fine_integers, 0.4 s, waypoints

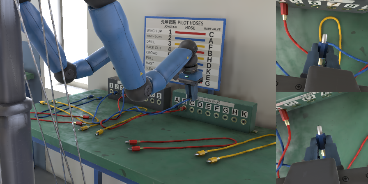R 603 -260 142, 25 -3 -97, -10 -99 0, 16. L 600 83 146, 29 0 -96, -11 -99 -3, 16. Base. Camera -579 -870 495, 77 59 -25, 62 -79 2
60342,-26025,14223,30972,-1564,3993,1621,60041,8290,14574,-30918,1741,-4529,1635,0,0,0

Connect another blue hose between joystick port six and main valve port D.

63062,-25409,9538,31223,1,3986,0,63626,10420,9188,-31139,91,-4300,22,-4,13,3
